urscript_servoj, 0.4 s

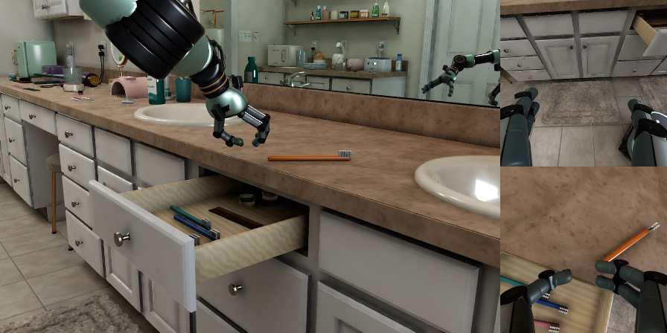R joints -10 48 101 17 -68 123, 470 -547 197, 40 -40 -82, -38 -89 26, 29, tips 0 -23 130, 12 23 131, -12 23 131. L joints -15 38 95 82 -46 21, 473 307 160, 56 -54 -63, -74 -67 -8, 126, tips 0 75 145, 12 -74 147, -12 -74 147. Torso joints 773. Camera -545 -671 407, 96 12 -25, 12 -99 0
servoj([-0.1774, 0.8368, 1.7652, 0.3046, -1.1871, 2.1551]) # right
rq_move(197) # right
set_thumb([0.000, -0.023, 0.130]) # right
set_index([0.012, 0.023, 0.131]) # right
set_middle([-0.012, 0.023, 0.131]) # right
servoj([-0.2555, 0.6568, 1.6635, 1.4277, -0.8047, 0.3599]) # left
rq_move(0) # left
set_thumb([0.000, 0.075, 0.145]) # left
set_index([0.012, -0.074, 0.147]) # left
set_middle([-0.012, -0.074, 0.147]) # left
set_torso([0.773])

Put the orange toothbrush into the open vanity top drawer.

servoj([0.0112, 0.8093, 1.5322, 0.2641, -1.2774, 2.2576]) # right
rq_move(196) # right
set_index([0.012, 0.023, 0.130]) # right
